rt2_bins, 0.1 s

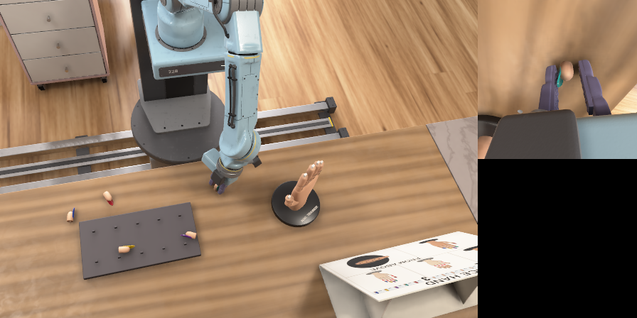R 630 8 18, 14 -23 -96, -87 -49 -1, 24. Base. Camera 1141 -174 1129, -46 20 -87, 23 97 10

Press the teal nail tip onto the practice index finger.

0 128 128 128 128 128 128 254 128 128 128
